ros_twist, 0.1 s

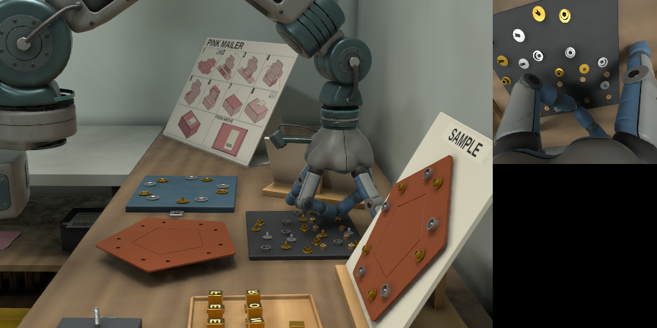R 618 -205 15, 0 0 -100, 99 14 0, 6, tips 0 -13 127, 117 0 144, 0 12 128, -117 0 144. Base. Camera 81 -976 358, 42 87 -26, 90 -44 0

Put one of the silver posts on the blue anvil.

twist: {linear: {x: -0.134, y: 0.153, z: 0.078}, angular: {x: 0.00, y: 0.00, z: 0.00}}
gripper: {position: 0.004}
thumb: {thumb_x: 0.000, thumb_y: 0.000, thumb_z: 0.000}
index: {index_x: 0.000, index_y: 0.000, index_z: 0.000}
middle: {middle_x: 0.000, middle_y: 0.000, middle_z: 0.000}
ring: {ring_x: 0.000, ring_y: 0.000, ring_z: 0.000}
cmd_vel: {linear: {x: 0.000, y: 0.000}, angular: {z: 0.00}}
